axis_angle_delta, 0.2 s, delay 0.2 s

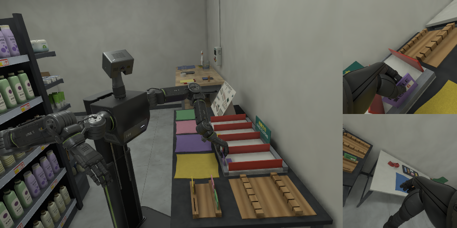R 359 -441 377, 0 0 -100, 100 0 0, 81, tips 13 -10 103, 18 89 104, 3 90 105, -11 90 102, -24 88 86. L 518 262 67, 13 -11 -99, -95 -29 -9, 0, tips 13 -35 104, 18 -46 105, 3 -44 105, -10 -40 102, -23 -43 92. Base. Camera 881 -773 782, -52 77 -37, 85 52 -10

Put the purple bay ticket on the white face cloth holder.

right position: 0.0 0.0 0.0
left position: 0.0 0.0 -1.1; thumb: -0.5 -2.7 -1.5; index: -0.3 2.0 -1.0; middle: 0.0 0.5 -0.3; ring: 0.1 0.6 -0.3
